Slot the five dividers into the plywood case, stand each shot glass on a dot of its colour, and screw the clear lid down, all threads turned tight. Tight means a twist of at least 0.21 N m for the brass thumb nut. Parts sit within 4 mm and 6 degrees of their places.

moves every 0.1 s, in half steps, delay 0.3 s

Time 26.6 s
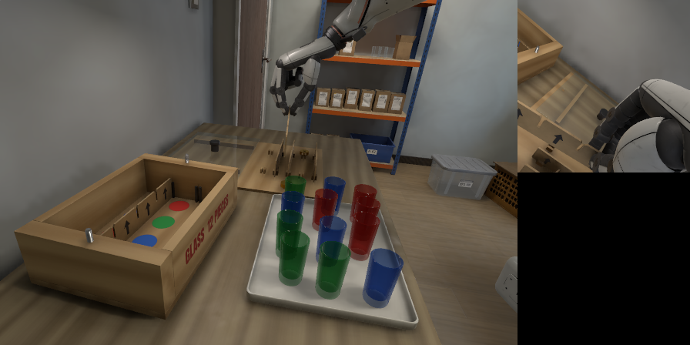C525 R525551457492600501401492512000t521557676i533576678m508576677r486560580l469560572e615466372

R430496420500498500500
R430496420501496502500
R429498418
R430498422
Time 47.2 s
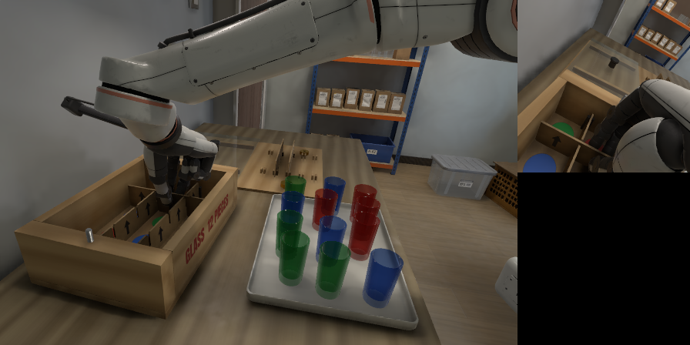C525 R462582389488598514526489596007t520552677i534581678m509581678r486561580l469559573e565493334

R503442501r500500503l500501504
R503416503l500500503
R510404509497496499500r500500503l501500502
R525424531499482496500r500500503
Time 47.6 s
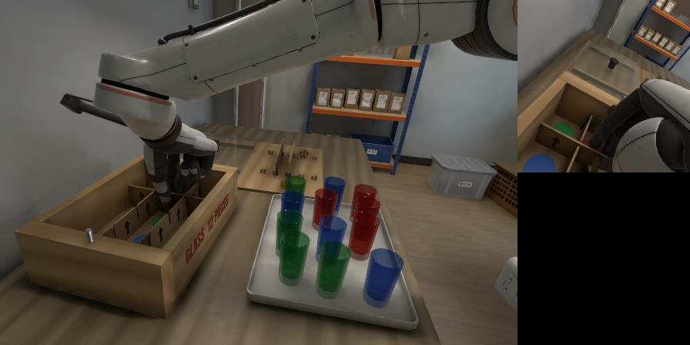C525 R462579389488598514526489596008t521552677i534581678m509581678r486558587l469556581e565492334

R542456552499468496500r500500503l501499501
R550486560499464496500r500500503
R553494563499464496500
R552500561499464496500
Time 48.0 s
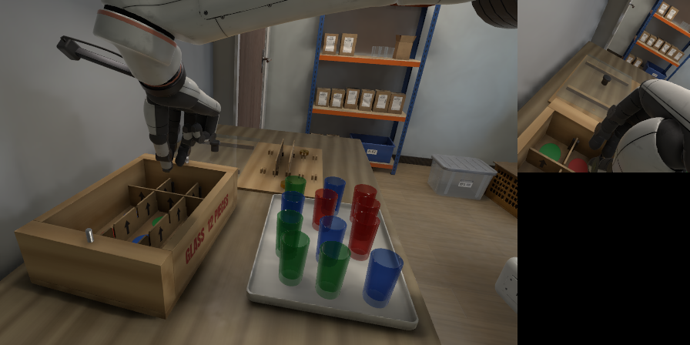C525 R464561392488598513519490598008t521552677i534581678m509581678r486557591l470556584e571483335

R550500560497462499500
R550500562497462499500
R552500561499464498500
R552502561499464498500
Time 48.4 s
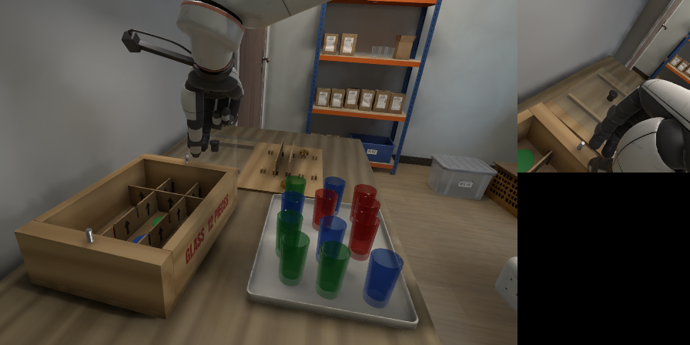C525 R475560405489599508491491599008t521552677i534581678m509581678r486557594l470555584e585469340

R550504562498464501500
R546504557498466501500
R545504553498468501500
R539504545498472501500
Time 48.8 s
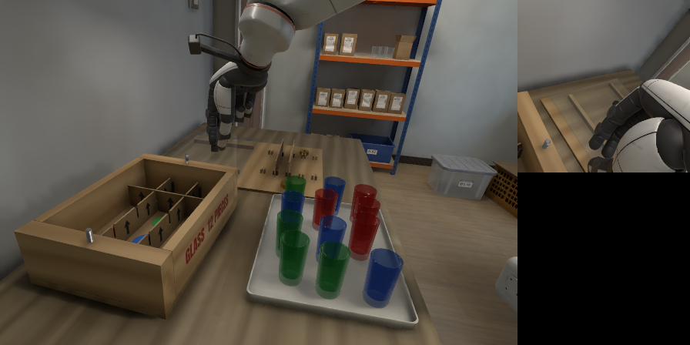C525 R485560418489599503463493593008t521552677i534581678m509581678r486557594l470555584e597462346

R532502537499478503500
R527502530499482503500
R527504530498482501500
R525504531498482501500
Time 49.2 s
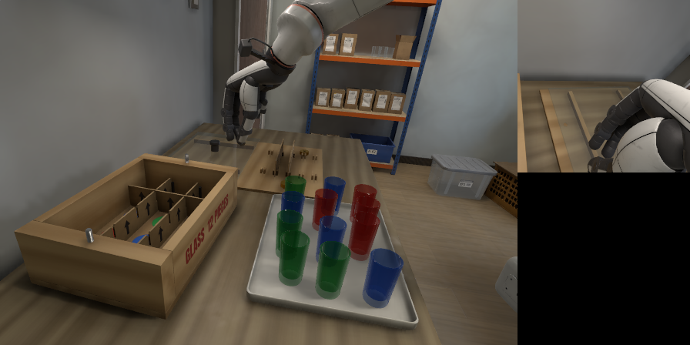C525 R495562429489599499442495581008t521552677i534581678m509581678r486557594l470555584e603460351

R525504531498482501500
R526502528498482501500
R526502528501480502500
R531504535501478502500
